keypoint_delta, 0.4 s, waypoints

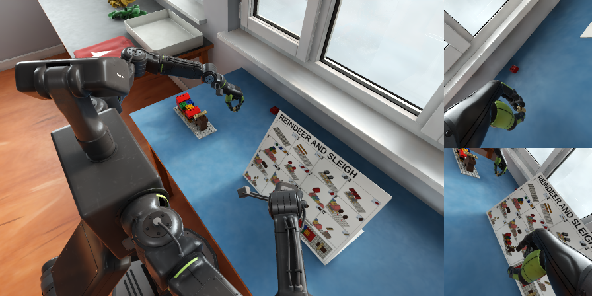R 152 730 395, 1 100 0, 36 0 93, 22, tips 15 21 124, 15 72 125, 6 43 74, -10 40 66, -21 39 60. L 38 819 959, 0 100 -1, -97 0 -24, 7, tips 15 -36 124, 24 -57 126, 6 -58 125, -10 -40 59, -21 -40 54. Base. Camera 875, -2 75 66, 100 2 0

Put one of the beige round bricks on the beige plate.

R500500500499500496502500505t500501500i500499500m499500500r500500500l501500499 L497492499506501501493501498t501487496i499507498m500506497r500499498l500499498 B500500500
